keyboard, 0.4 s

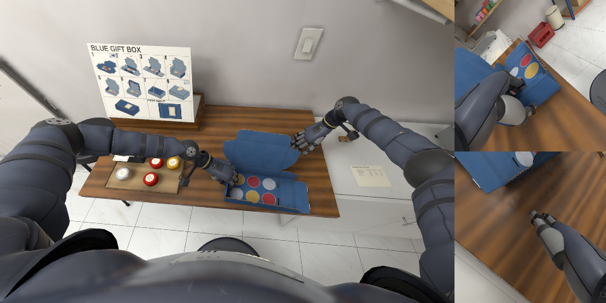R 390 634 433, 37 93 3, -92 37 -9, 30, tips 56 104 74, 27 144 97, 5 153 102, -18 145 97, -40 122 85. L -7 653 266, 14 99 -3, -96 14 24, 4, tips 16 -46 121, 20 -65 124, 4 -65 124, -13 -64 121, -28 -65 109. Base. Head 7 57. Camera 1545, 0 84 54, 100 0 0

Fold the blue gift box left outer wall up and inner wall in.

L> d1 w6 q1 x4 middle 1 1 -1
